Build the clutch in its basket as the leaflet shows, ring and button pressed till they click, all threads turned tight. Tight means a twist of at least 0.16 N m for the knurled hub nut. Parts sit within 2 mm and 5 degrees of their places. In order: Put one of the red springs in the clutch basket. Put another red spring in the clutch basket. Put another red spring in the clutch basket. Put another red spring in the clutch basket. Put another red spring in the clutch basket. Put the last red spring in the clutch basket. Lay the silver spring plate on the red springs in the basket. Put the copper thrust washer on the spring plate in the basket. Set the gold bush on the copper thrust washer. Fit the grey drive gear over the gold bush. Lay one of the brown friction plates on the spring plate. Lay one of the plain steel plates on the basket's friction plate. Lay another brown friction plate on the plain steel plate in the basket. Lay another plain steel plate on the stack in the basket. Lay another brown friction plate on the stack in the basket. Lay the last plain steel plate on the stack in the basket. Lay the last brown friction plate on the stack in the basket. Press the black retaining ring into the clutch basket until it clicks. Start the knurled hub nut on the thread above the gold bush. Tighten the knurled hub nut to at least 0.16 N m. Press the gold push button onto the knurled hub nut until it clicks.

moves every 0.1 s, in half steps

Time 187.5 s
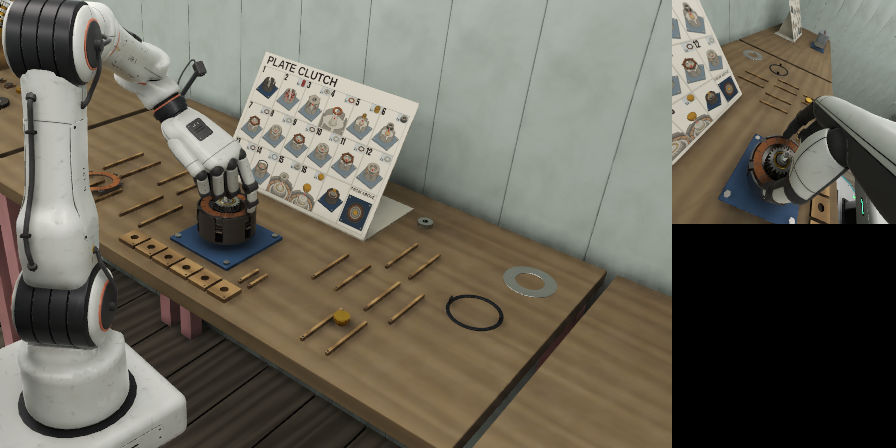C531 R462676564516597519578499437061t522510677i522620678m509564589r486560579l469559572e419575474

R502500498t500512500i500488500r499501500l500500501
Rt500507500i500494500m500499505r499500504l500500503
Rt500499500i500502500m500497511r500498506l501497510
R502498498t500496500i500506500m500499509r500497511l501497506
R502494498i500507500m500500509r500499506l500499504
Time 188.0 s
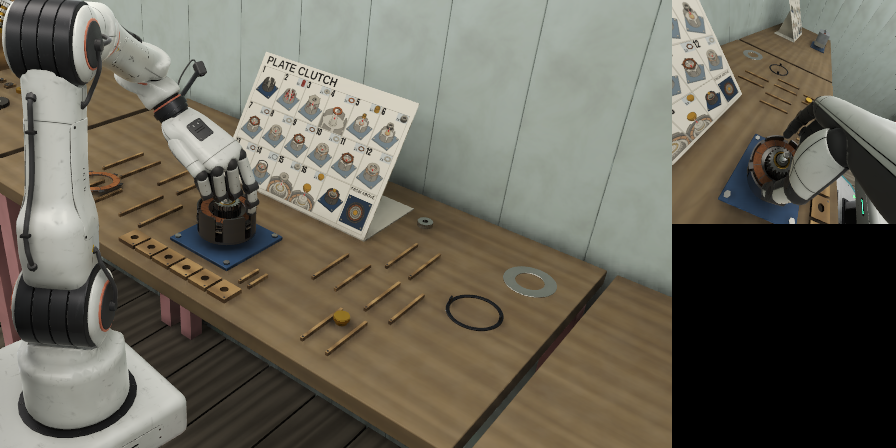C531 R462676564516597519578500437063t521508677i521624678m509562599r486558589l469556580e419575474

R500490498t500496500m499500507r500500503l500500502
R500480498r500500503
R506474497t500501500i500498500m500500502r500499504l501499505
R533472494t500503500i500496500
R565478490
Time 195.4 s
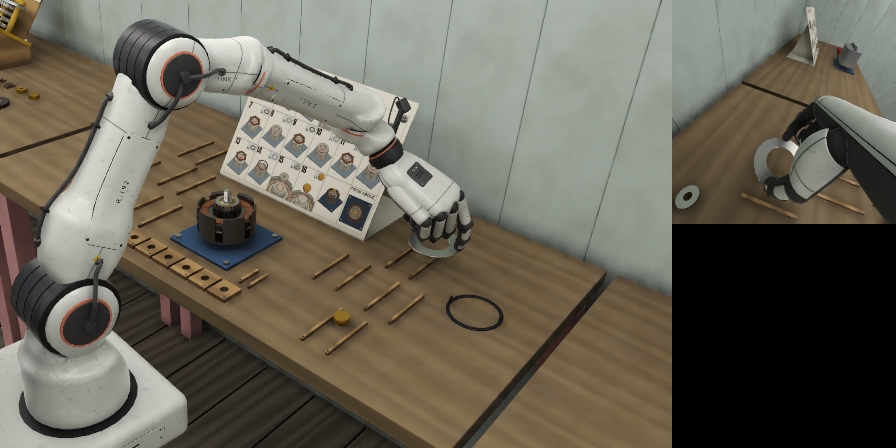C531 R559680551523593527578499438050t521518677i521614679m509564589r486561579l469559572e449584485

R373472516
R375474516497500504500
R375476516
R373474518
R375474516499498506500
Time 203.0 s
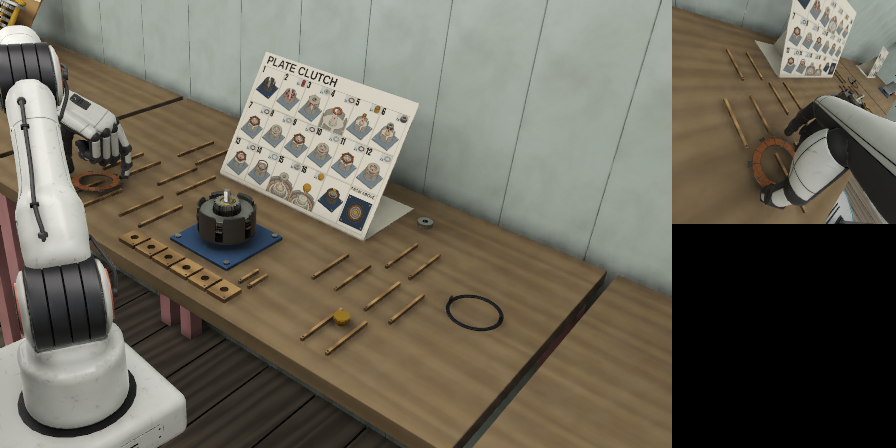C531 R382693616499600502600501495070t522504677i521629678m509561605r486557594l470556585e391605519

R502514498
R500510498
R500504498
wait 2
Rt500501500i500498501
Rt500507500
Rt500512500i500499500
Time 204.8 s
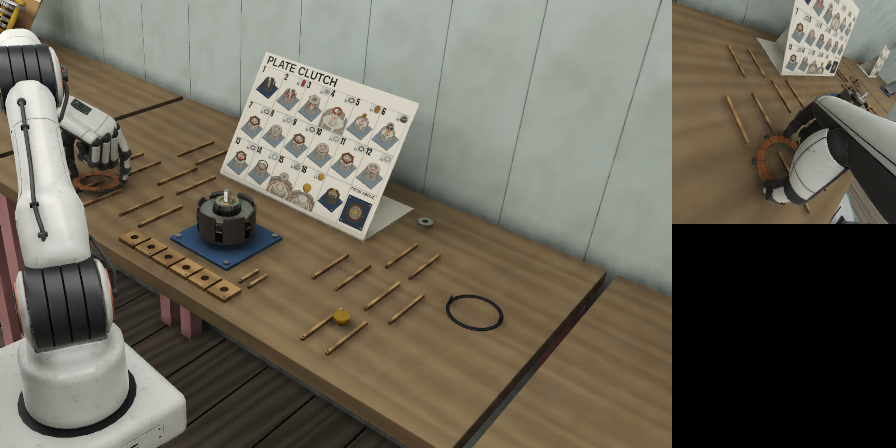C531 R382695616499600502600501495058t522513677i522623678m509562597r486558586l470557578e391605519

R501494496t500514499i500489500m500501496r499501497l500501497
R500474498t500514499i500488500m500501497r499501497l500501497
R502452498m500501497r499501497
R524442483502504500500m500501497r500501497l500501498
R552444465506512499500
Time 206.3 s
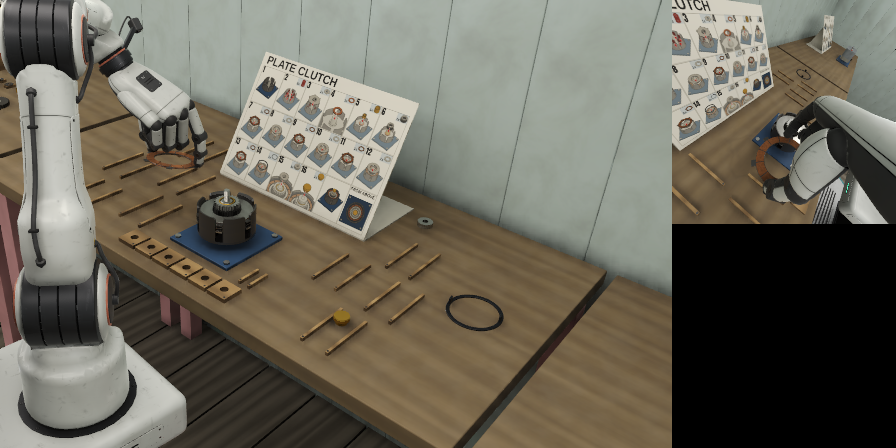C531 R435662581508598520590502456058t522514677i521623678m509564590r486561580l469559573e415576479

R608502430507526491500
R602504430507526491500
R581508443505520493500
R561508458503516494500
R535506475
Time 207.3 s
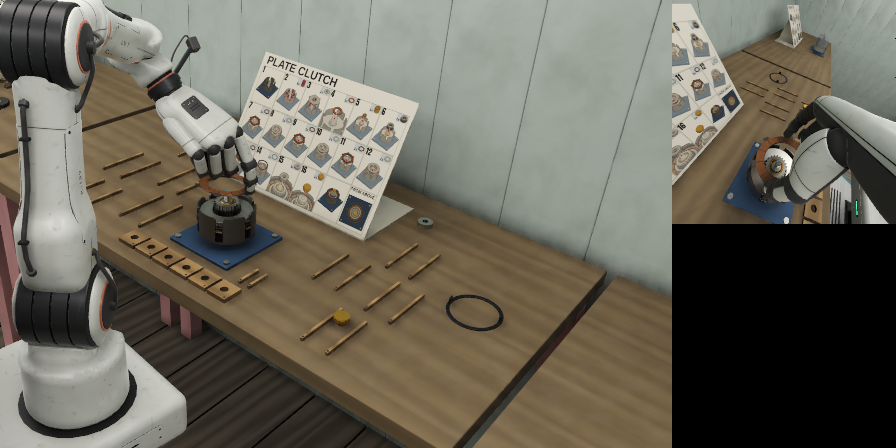C531 R461665564518595524578500438058t522514677i521623678m509564590r486561580l469559573e419574468

R502514500502498498500
R504530503
R504540501
R502540500
R500532498500498500500
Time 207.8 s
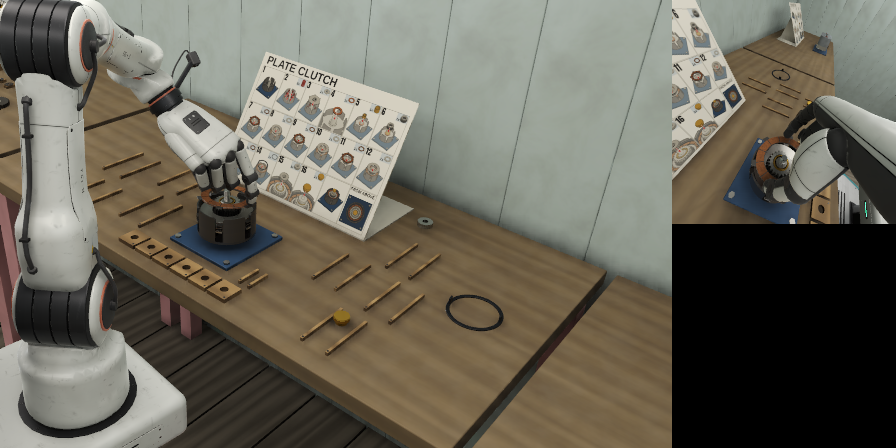C531 R462673565519595524579500439058t522514677i521623678m509564590r486561580l469559573e419574471

R500520498
R502510498
R502508498
R502504498
hold
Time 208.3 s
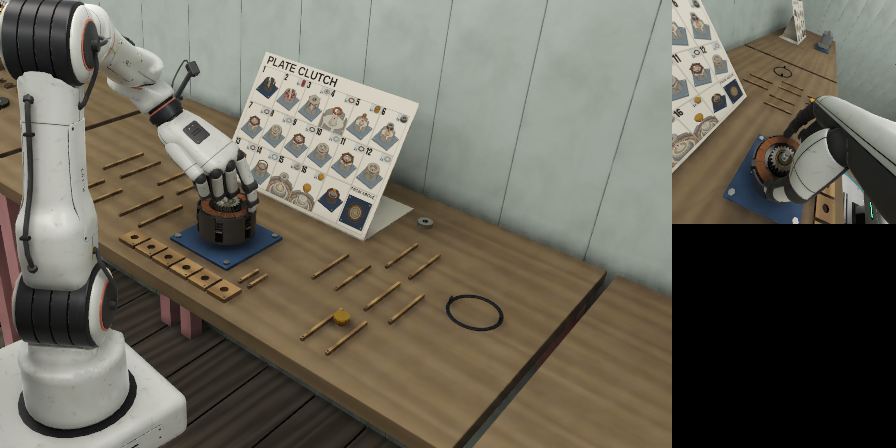C531 R462676565519595524580500439058t521514677i521623678m509564590r486561580l469559573e419574472

hold
R502502498t501511499i501489500m500500501r500500501
Rt500504500i500495500m500499506r500499502l501498505
Rt500495500i500501500m500499508r500497509l502496507
R502500498t500492500i500504500m500497512r500497512l501498506
R500496498t500491500m500499510l500499503
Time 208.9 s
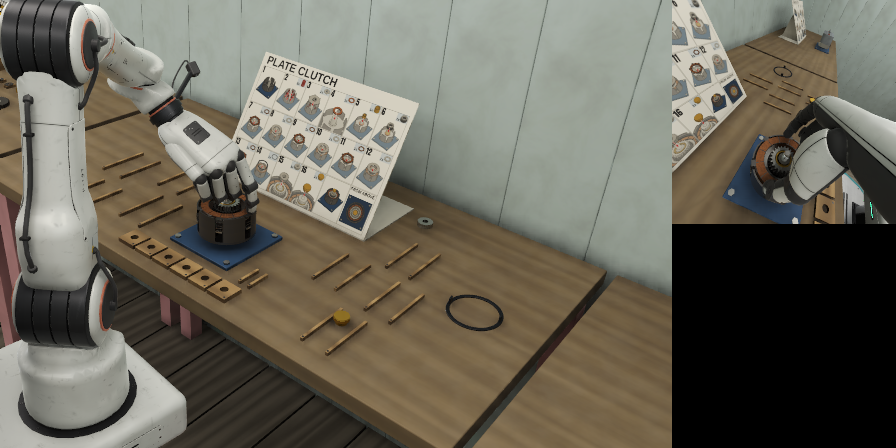C531 R462677565519595525580500439059t522513677i522623678m509562596r486558586l470556578e419574472

R500492498t500493500i500505500r500500506l500500502
R502482498l500500502
R506470497t500498500i500503500l500500502
R521458489t500494500i500506500l500500503
R544454480498498502500t500495500
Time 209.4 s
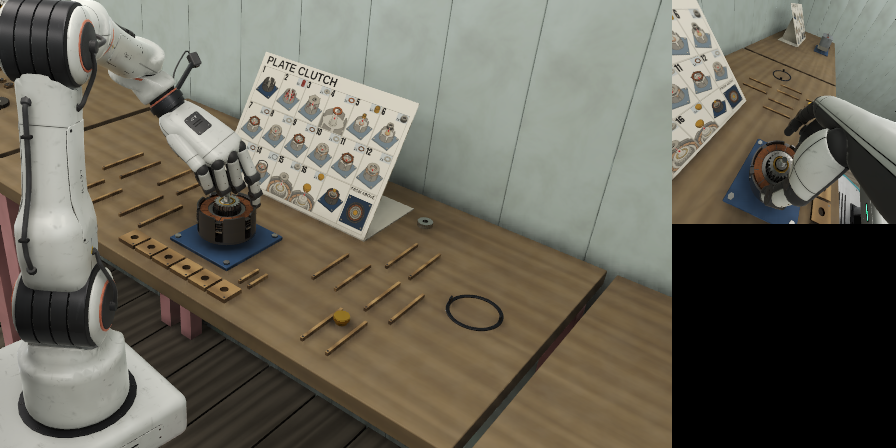C531 R464671564519595524580500440072t521503677i522630678m509561605r486557594l469556582e419574469

R577468468497498504500l501500502
R602492459495498505500
R613506453492496503500
R611506453492496503500
R615508451492496503500
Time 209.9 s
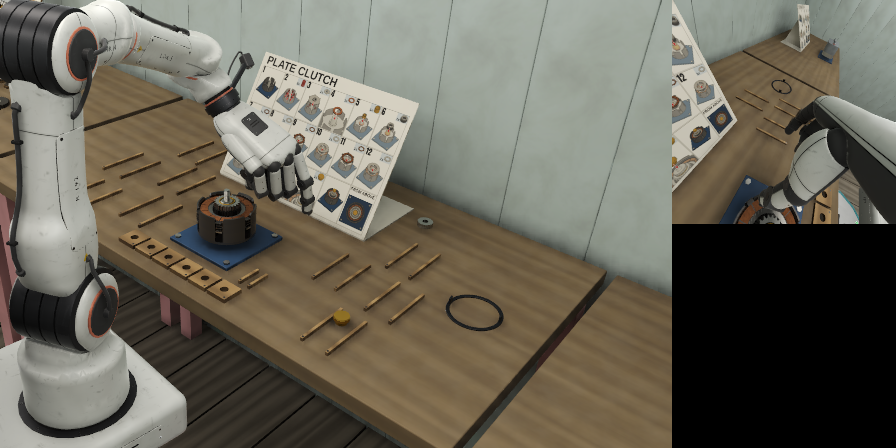C531 R486668555513597520582501442077t521499677i522634678m509561605r486557594l470556584e421573463

R613508451492496501500
R611512451492498501500
R613514453494498501500
R613518453494496501500
R613520453492496499500
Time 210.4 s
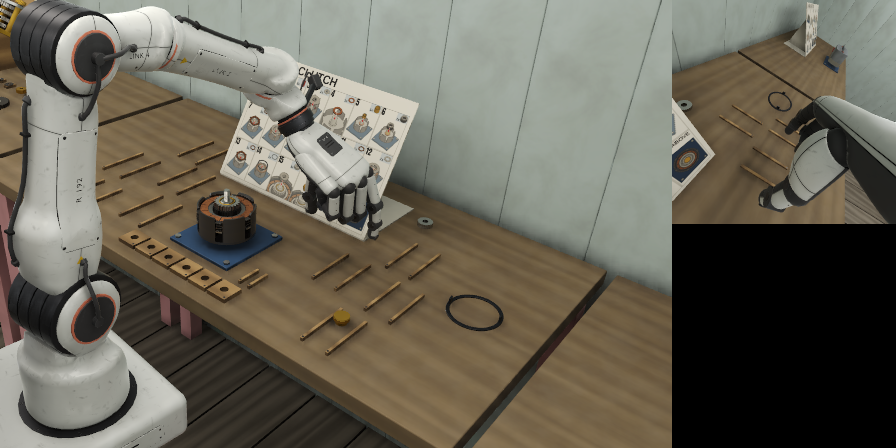C531 R519672540507599514584502446077t521499677i522634678m509561605r486557594l470556584e427574467

R609520454492498499500
R609524454492498501500
R609526456494496501500
R609530456494496501500
R607530456492496499500
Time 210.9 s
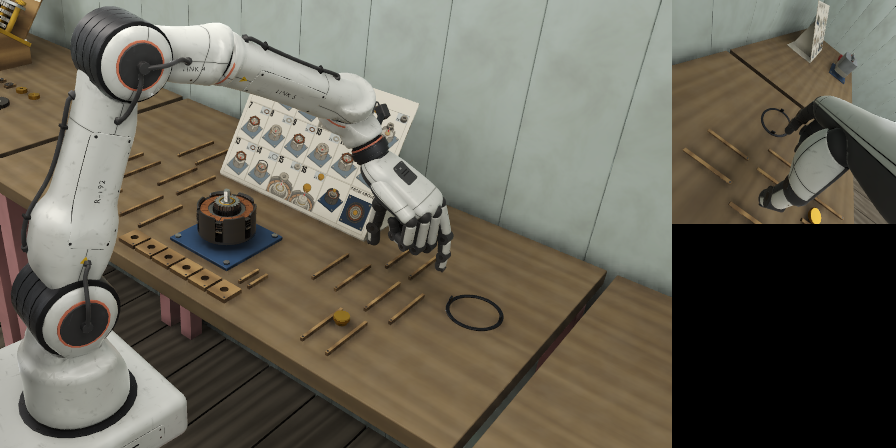C531 R549679528502600507586502449077t521499677i522634678m509561605r486557594l470556584e442578475

R607530456492496499500
R601530457494498499500
R596528459494498499500
R577524468496498499500
R553520477496498499500
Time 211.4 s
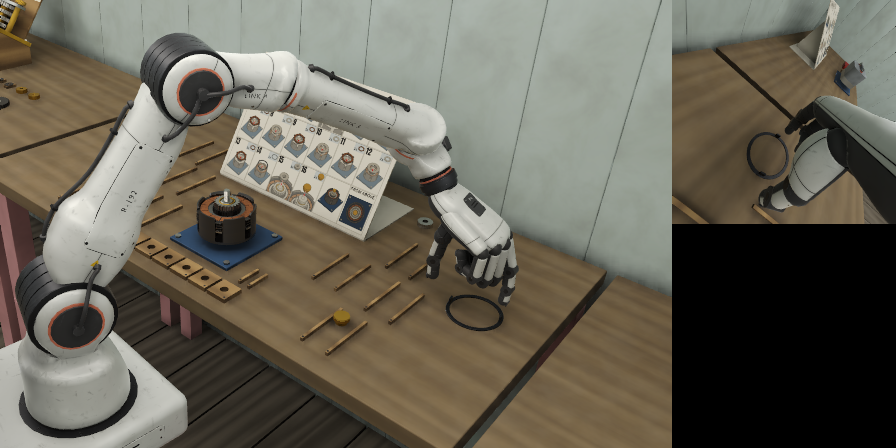C531 R575686516499600501588502452077t521499677i522634678m509561605r486557594l470556584e460587479

R525512489
R506506499
hold
R498500500
hold
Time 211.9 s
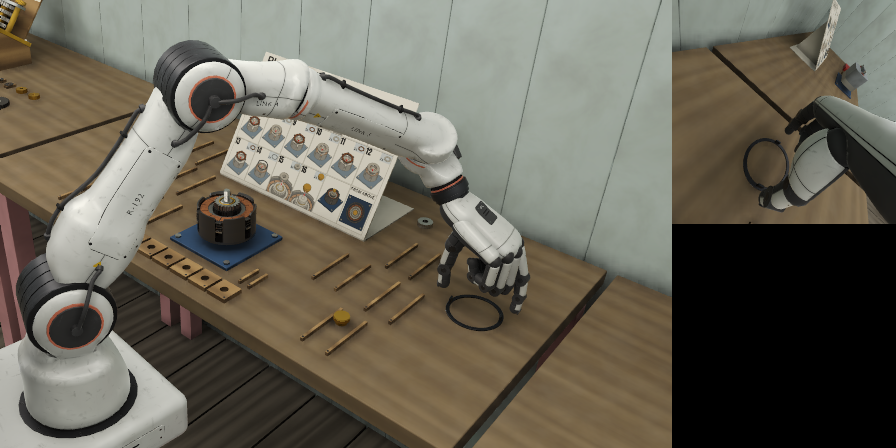C531 R579688515500600500588500452077t521499677i522634678m509561605r486557594l470556584e462588480

hold
hold
hold
R496498501
hold
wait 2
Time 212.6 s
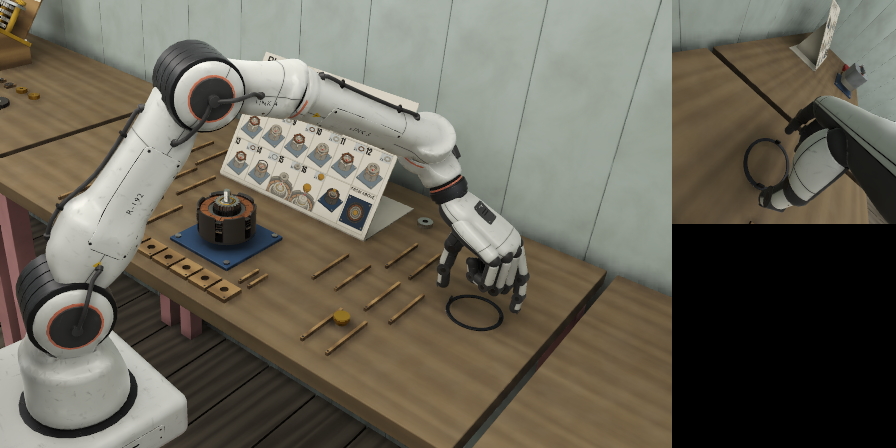C531 R579688515500600500588500452077t521499677i522634678m509561605r486557594l470556584e462588480

R498518502
R499534504
R498534502
R498522500t500502500i500498500
R498514498t500505501i500496501r500500499
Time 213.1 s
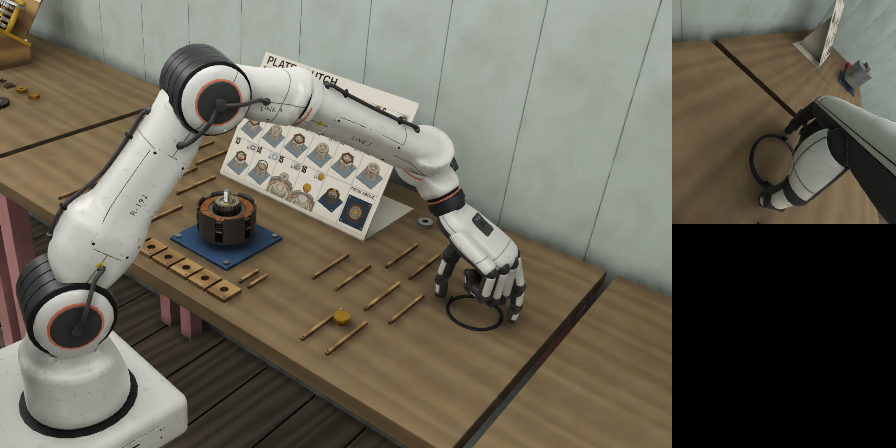C531 R579695516500600500588500452077t521499677i522633678m509561605r486557594l470556584e464590481

R498510498t500502500i500499500
Rt500506500i500496500
Rt500512501i500489501m500500496r500500496l500500497
Rt500498500i500501500m500500501r500500501l500500501
Rt500501499i500499499r500500501
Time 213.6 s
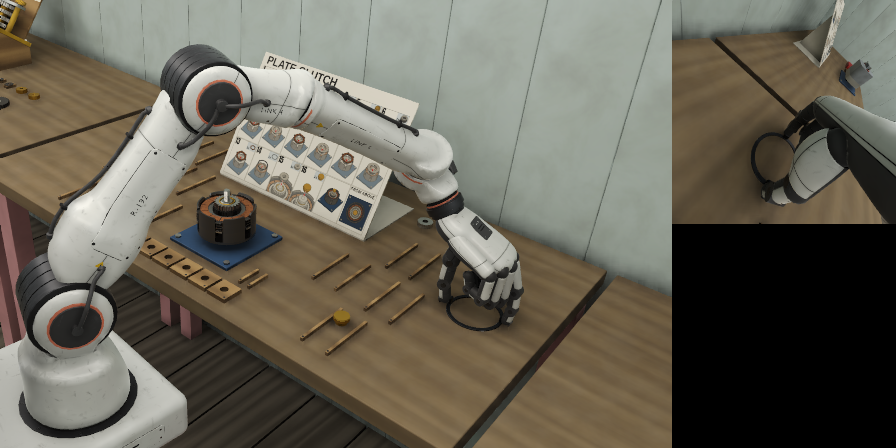C531 R579696516500600500588500452065t521508678i521626679m509561603r486557592l470556583e464590481

Rt500500499i500500499m500500502l500500502
Rt500511500i500490500m500501497r500500497l501500497
Rt501521500i501480500m500499495r500500496
Rt501522499i501479500m500500495r500500496l501501496
Rt501521499i501479500m500500495r500500496l501501496
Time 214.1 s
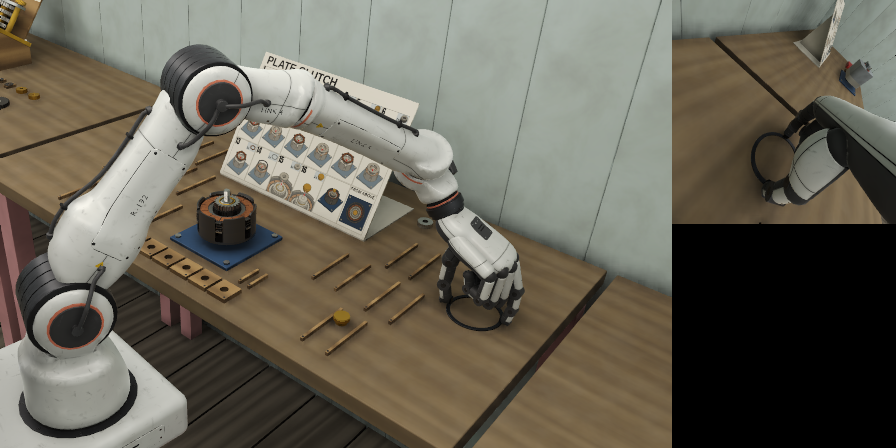C531 R579696516500600500588500452062t522510677i521625678m509561601r486557590l470556581e464590481

Rm500500495r500500496
Rm500500496r500500496l500501497
Rm500500496r499501496l500501497
R500498500t501521499m500500496r499501496l500501497
R500494500m500500496r500501496l500501497
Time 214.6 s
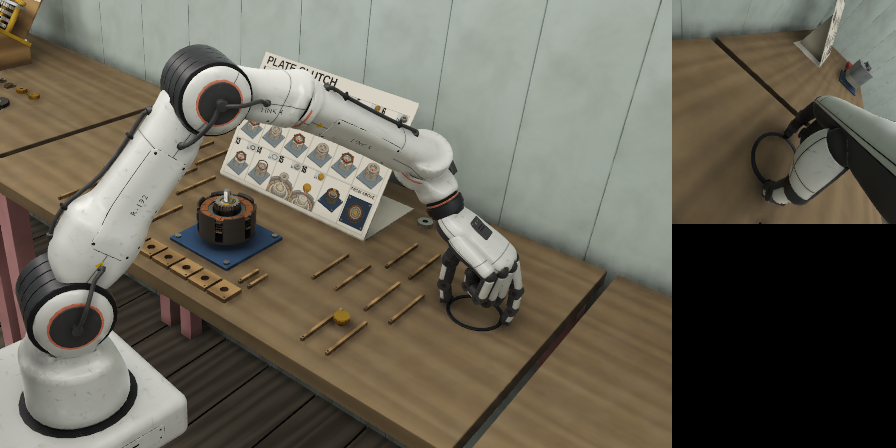C531 R579696516500600500588500452062t522510677i521625678m509562594r486558584l470558576e464590482

R498486498i502479499m500501496r500501497l500501497
R498472498
R481466507t500521499m500502498r499502498l500501498
R450468521500502500500
R420472533500504500500
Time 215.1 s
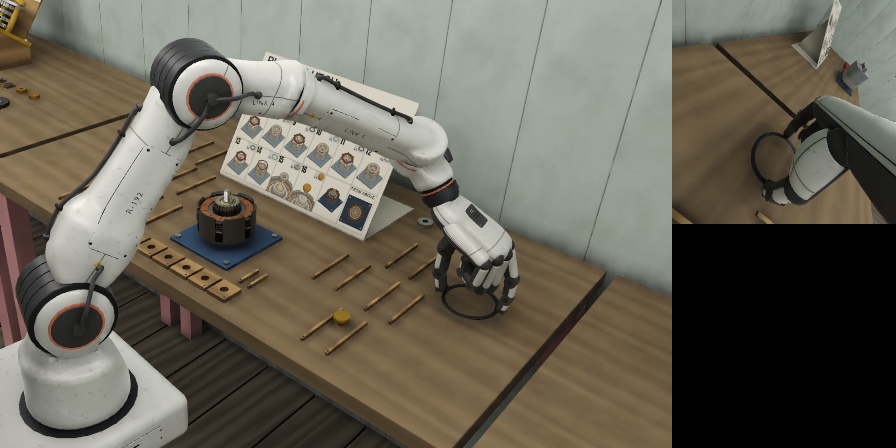C531 R574690518500600500588500452063t521510677i522624678m509564589r486560580l469560572e460587481

R402472539500504500500t501521499r500502499
R392470540500504500500
R389470543500506502500
R389470543
R389470545499504504500
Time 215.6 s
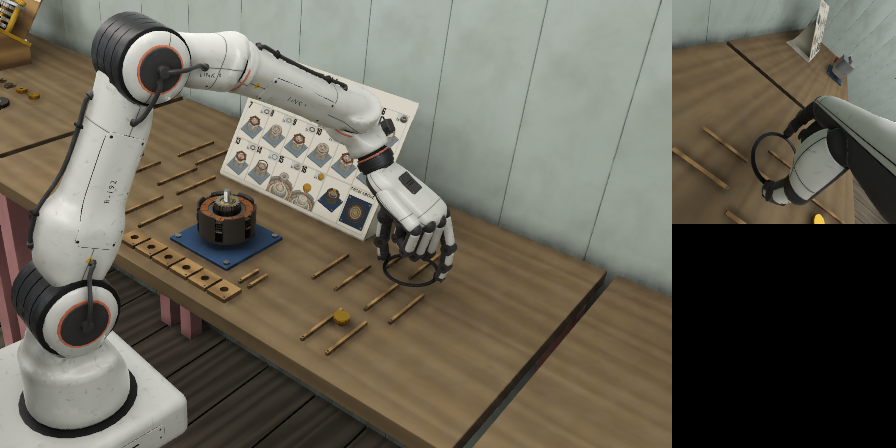C531 R546683529502600501585499448063t521510677i522624678m509564589r486561579l469560572e443579478

R389470543499504504500
R391472542501504504500
R391472542501504504500
R391472542501504504500
R389472543501504504500
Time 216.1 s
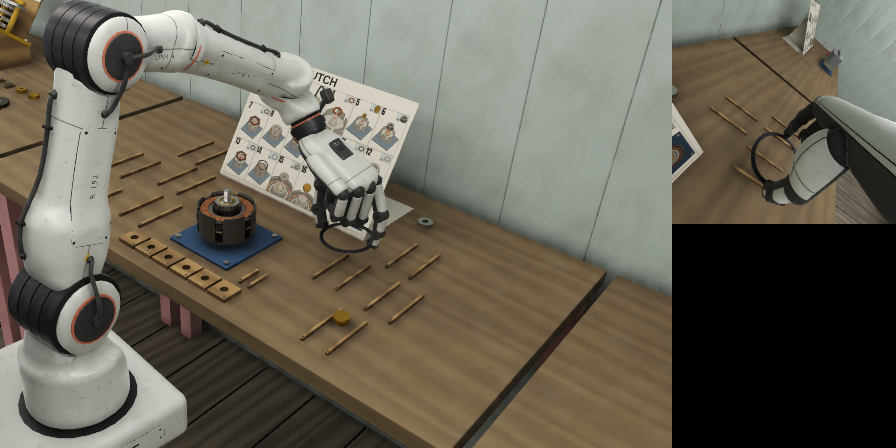C531 R516675541502600500583499444063t521510677i522624678m509564589r486561579l469560572e431576475

R391470542499504504500
R391470542499506504500
R391472544
R389472545501504504500
R393472542501504506500
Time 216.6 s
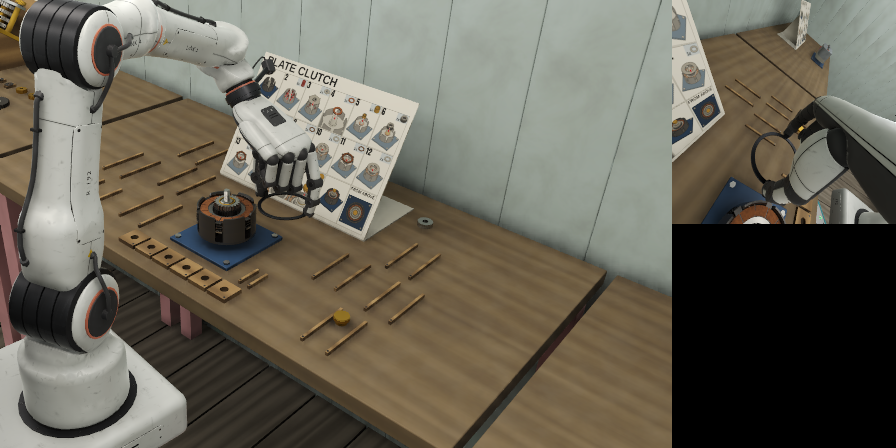C531 R486667553502600500581498441063t521510677i522624678m509564589r486561579l469560572e425575475

R393472542501504506500
R396474540501504504500
R414486533501504504500
R439506524
R467516512
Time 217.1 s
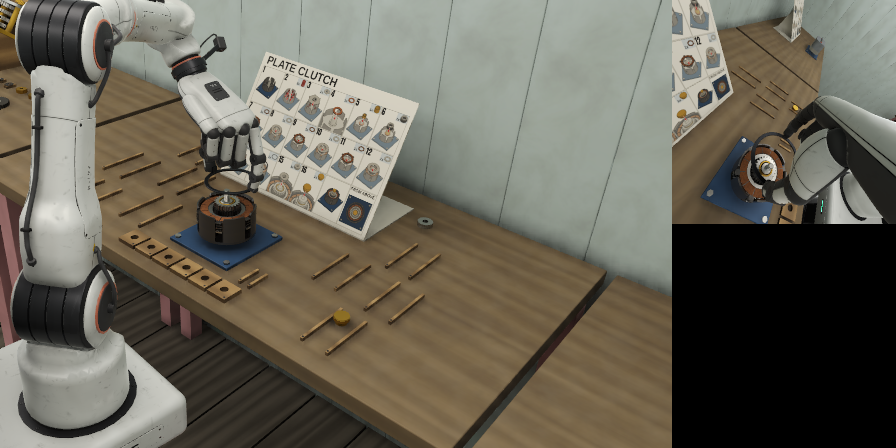C531 R462663563501600500578499438063t521510677i522624678m509564589r486561579l469560572e421576480

R488510504
R500502498
Rt502521499i500479500
R500500498
hold
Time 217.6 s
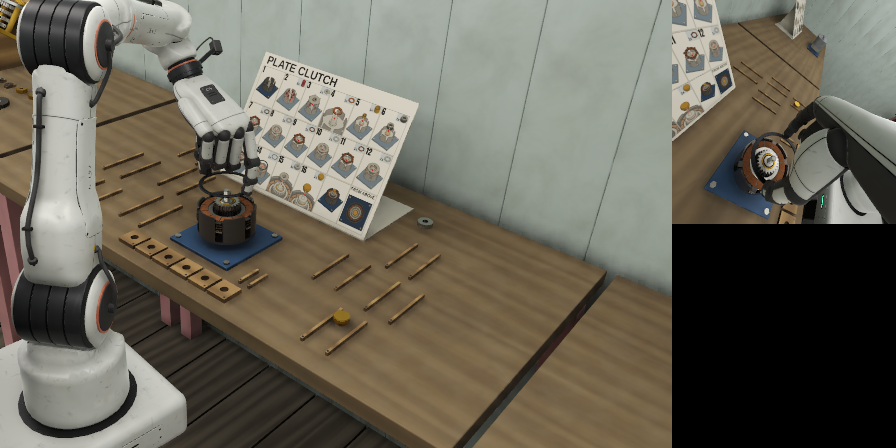C531 R460665564500600500579500438063t522510677i521625678m509564589r486561579l469560572e421576481

hold
hold
hold
R503498496
hold
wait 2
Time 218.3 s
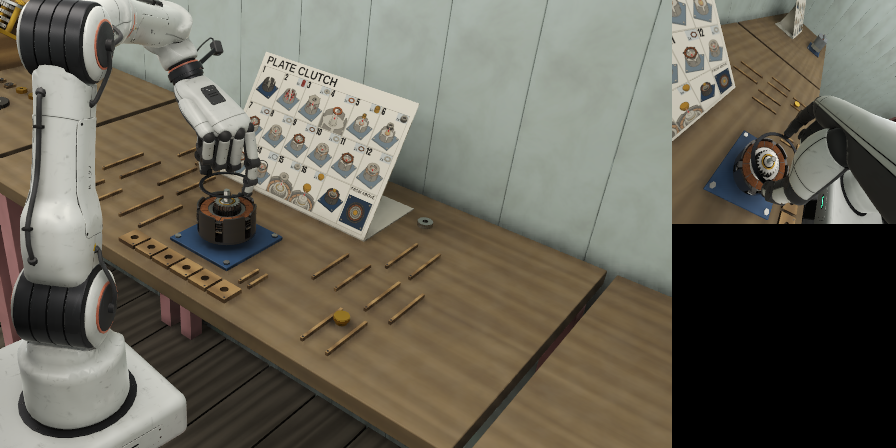C531 R460665564500600500579500438063t522510677i520624678m509564589r486561579l469560572e421576480

R501512496500500498500
R501526496
R502538498500500498500
R502540498
R500532498
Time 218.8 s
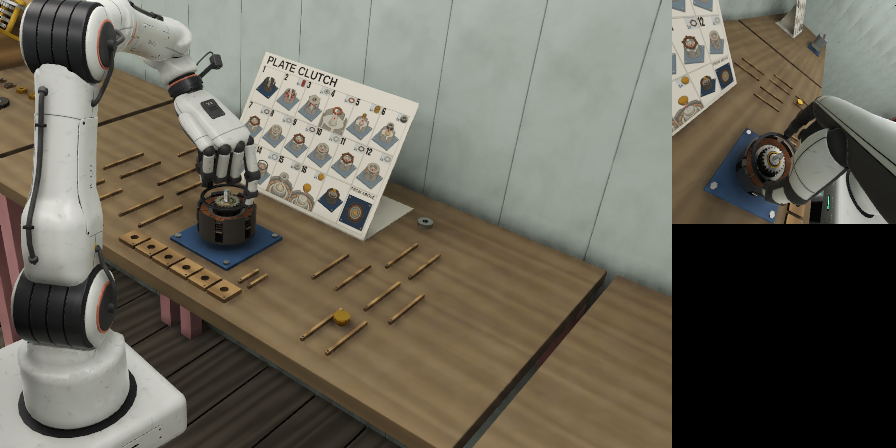C531 R461673564501600500578499438063t522510677i520624678m509564589r486561579l469560572e421577483

R500520498t500521499i502479499
R499512496500500500500
R502508498
hold
hold
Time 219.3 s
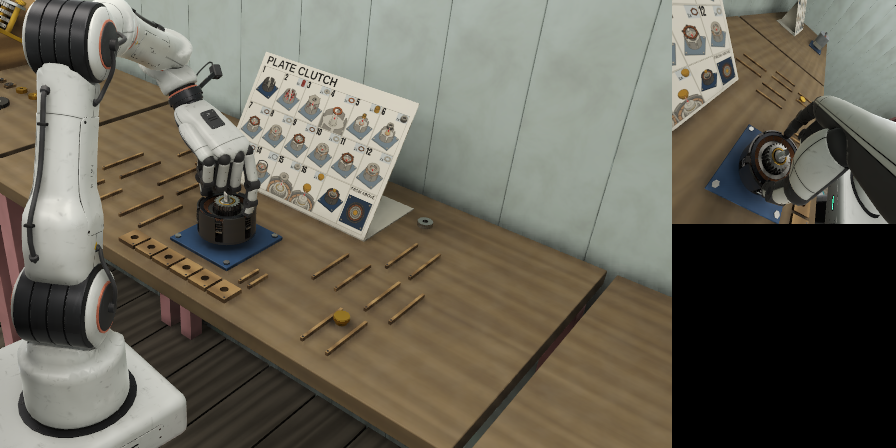C531 R461677564501600500578499438063t522510677i521624678m509564589r486561579l469560572e421578484

R501498496
hold
Rt500527498i502476499
R502502498t501539495i503464496
R502508498t501540495i503463496
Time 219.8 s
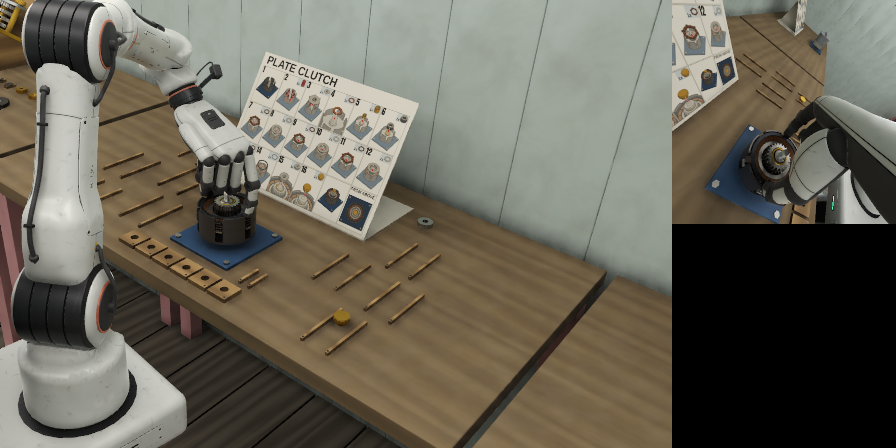C531 R461677564501600500578499438063t521510677i521623678m509564589r486561579l469560572e421577484

R501512496t502541494i503461495
R501516496
R501520496
R501522496
R499524496
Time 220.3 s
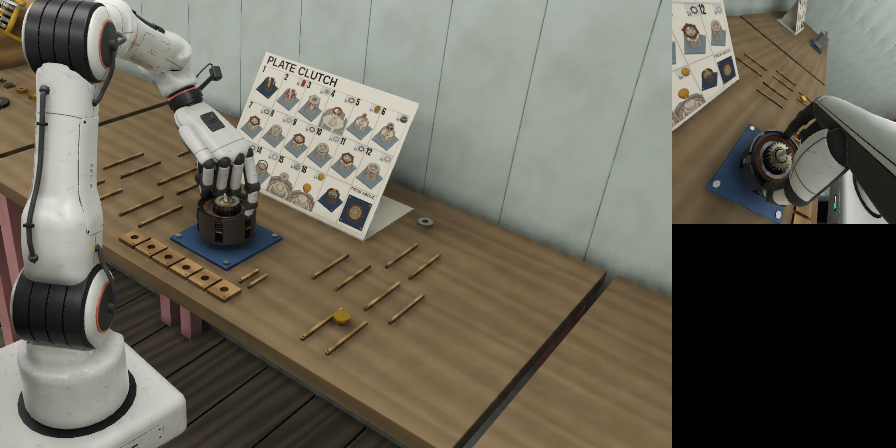C531 R461678564501600501578499438062t520510676i521623678m509564589r486561579l469560572e421577484

R501524496
hold
Rt503540495i503463496
hold
Rt503539496i503464496
R499522496
R499512496t503538496i503465497
R499500496t502529498i502473498
R501498496t501510500i501491500
R501496496t500499500i500501500
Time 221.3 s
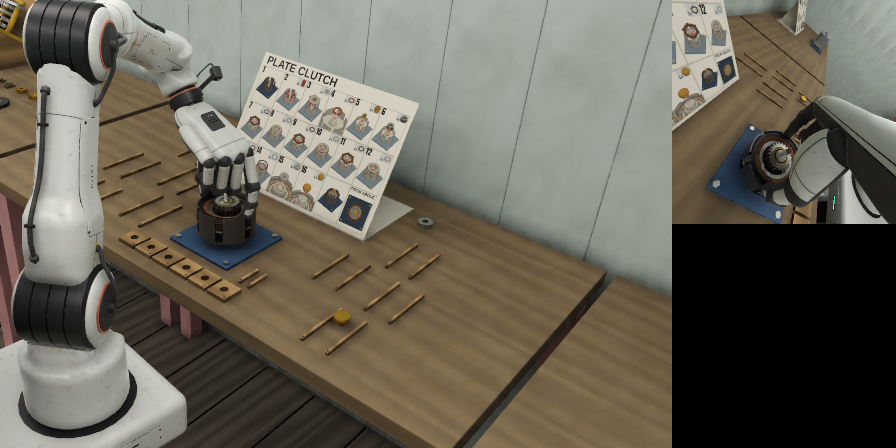C531 R461678564501600500578499438063t520509676i521623678m509564589r486561579l469560572e421578484

R499494496t500499500
R500490498t499499500i499502500
R500478498t499499500i499502500
R506468497500498500500t501508501i501493501m500498516r500496514l501496512
R536468499502488504500t502524500i502478500m500498513r500496511l501496510
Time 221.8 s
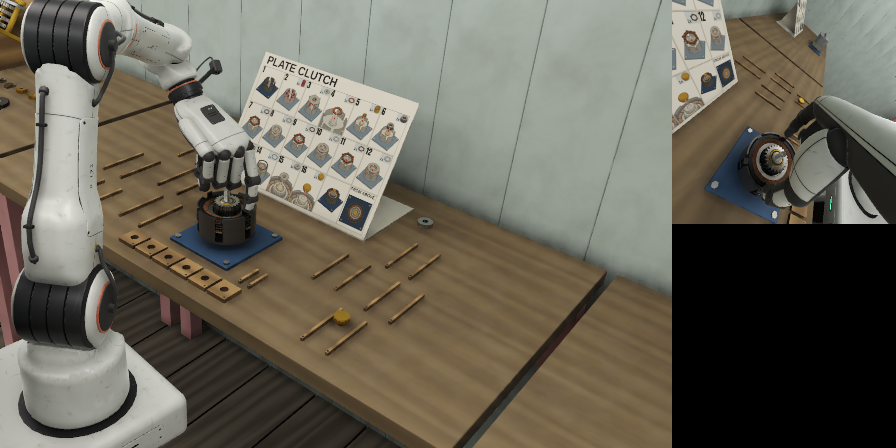C531 R461673564501600500579499439065t520507676i520625678m509563592r486560582l469558574e421577483

R571472503503476508500t503537497i504465497m500500505r500499505l501499504
R602476507504464512500t500499500i500503500m499500505r500500504l501500504
R618482509504458514500t499491500i499510500
R626488510503456510500t499491501i498509501
R626492510503456506500t500508500i500490500
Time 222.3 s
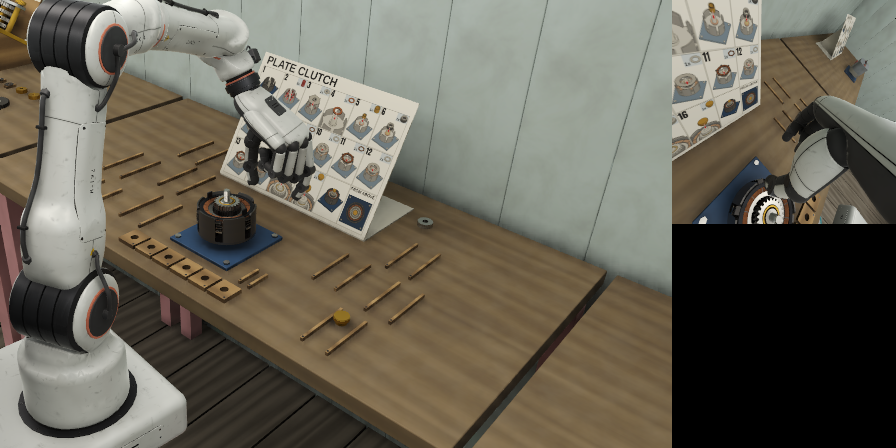C531 R487668566490599500594510468045t521521676i521613678m508561606r486557593l470556585e427576478

R622502510504458501500t500512500i500488500
R625508512505458495500t500506500i500494500
R623516514507458491500t500504500i500496500
R619522517509456491500t501512498i501485497m500501498r500500498l500500498
R618528525509448491500t500501500i500497500m500501500r500500501l500499500
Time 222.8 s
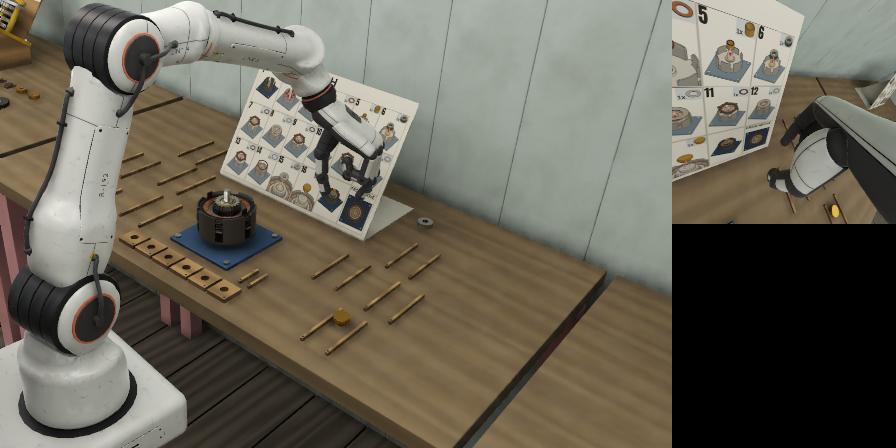C531 R521672570490599498599510509025t522534676i522599678m508561605r486557593l470556584e437579482

R609528530509444491500t500507499i500492499m500500499r500500499l500500499
R593526530509446491500t499495501i499506501m500500501r500500501l500500501
R579524530507450491500
R566520530507452493500
R562520530507452493500
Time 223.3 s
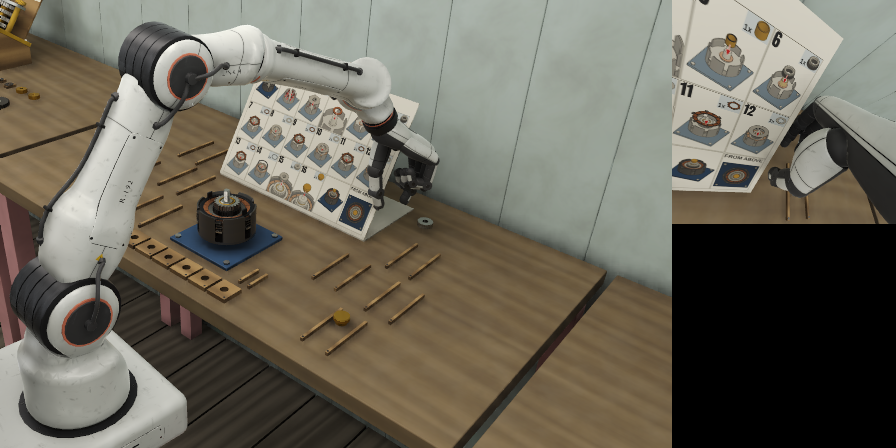C531 R545679579495600497582506556026t521534677i522599678m509562605r486557593l470556585e452586488

R558520529507454495500
R556522531505454495500
R556522531506454497500
R552524530506456497500
R544524525506462497500
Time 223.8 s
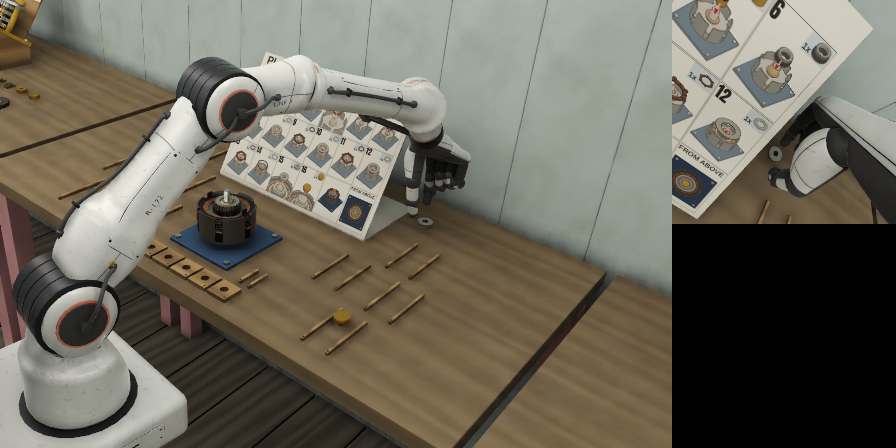C531 R561685587499600497550503586026t521533677i522600678m509562605r486557593l470556585e469600495

R529520518506474499500
R515514508506488499500
hold
hold
hold
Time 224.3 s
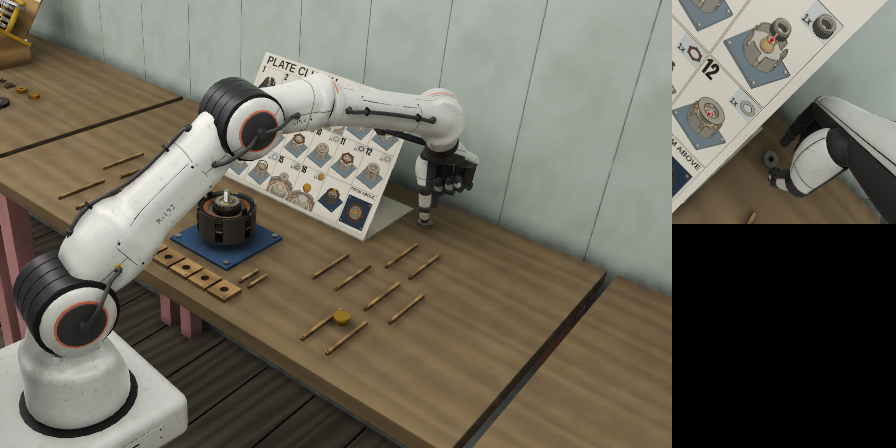C531 R565689590500600500540500592026t521533677i522600678m509562605r486557593l470556585e474606497

hold
R498498500500500500500
R498500500
R496514502
R494530503
R496534502
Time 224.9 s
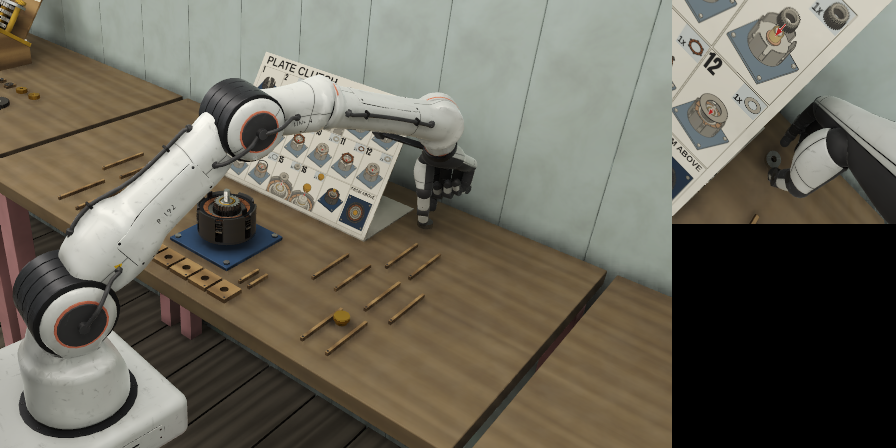C531 R564692591500600500540500592026t521533677i522600678m509562605r486557593l470556585e475607498

R498526500t500501500i499499500
R500516498t501505500i500497500l501500499
R498508498t501501500i500499500l501500500
R498502498i500499500
hold
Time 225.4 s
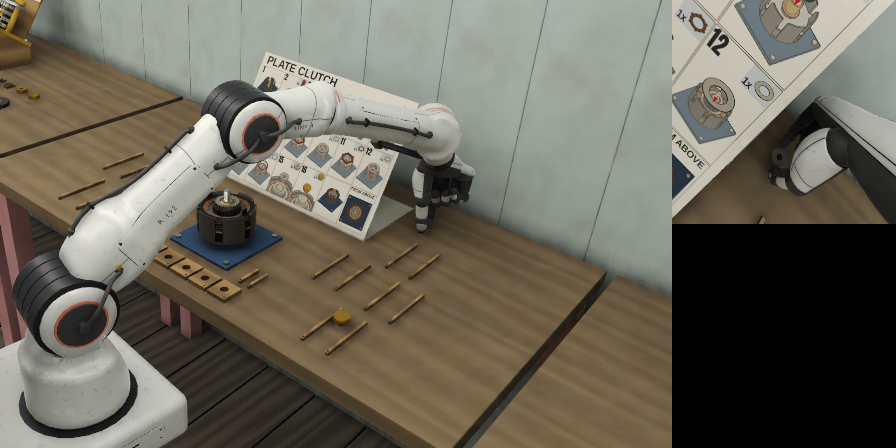C531 R564696591500600500540500592023t521535676i522598678m509562605r486557593l470556585e475608498

Rt500501500i500498500
Rt500507500i500493500
Rt500511500i500488500
Rt500501500i500498500
Rt500503499i500495499m500500499r500500499l500500499
Rt501507498i501492498m500500495r500500496l500500496
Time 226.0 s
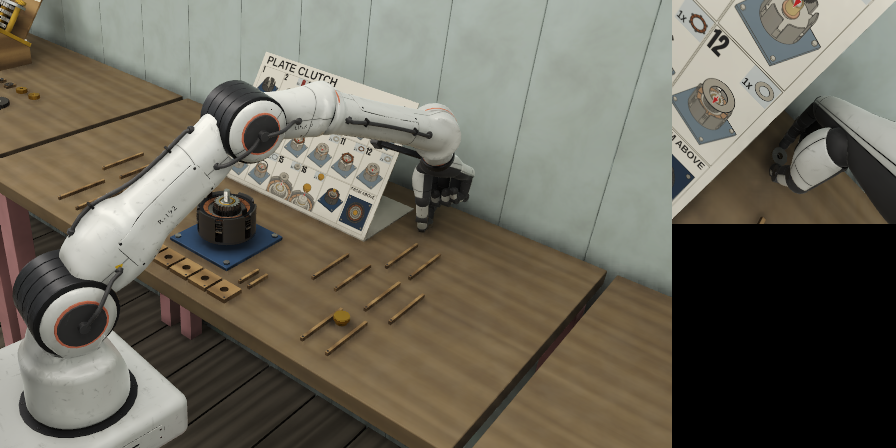C531 R564696591500600500540500592015t521541676i522593678m509562605r486557593l470556584e475608498

Rt501510498i501490497l501500496
Rm500500495r500500496l501501496
Rt501510498i501490498m500500496r500500496l501501496
Ri501491498m500500496r500500496
Rm500500496r500501496l500501497
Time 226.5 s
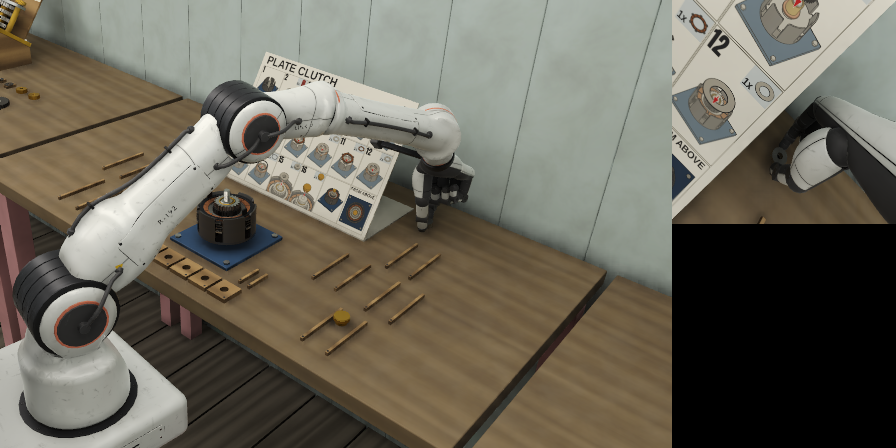C531 R564696591500600500540500592013t521542676i522592678m509562597r486557586l470557578e475608498

Rm500500496r500501496l500501497
R500500498m500500496r499501496l500501497
R500494498m500500496r499501496l500501497
R500482498m500501496
R495470495500502500500r500502498l500501498
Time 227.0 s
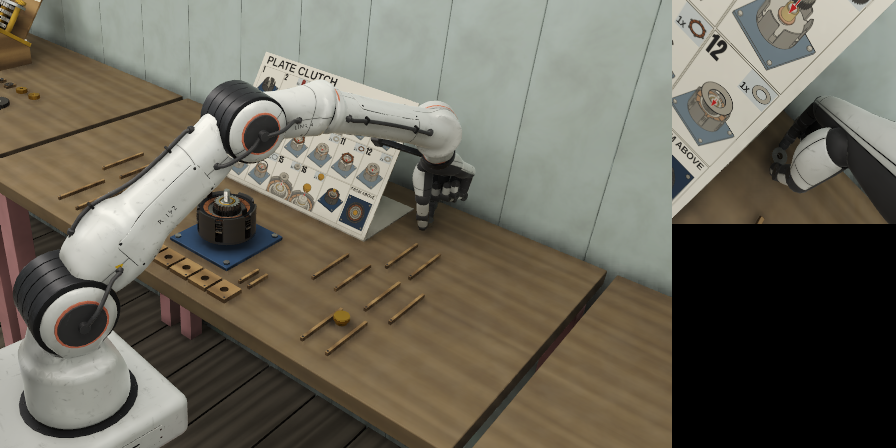C531 R564694591500600500540500592014t521542676i522592678m509563590r486558581l469558573e475607498

R479462477500512500500
R460460455500524500500
R443456437502534500500m500501499r499502499
R434458428500538500500
R425458431498536500500
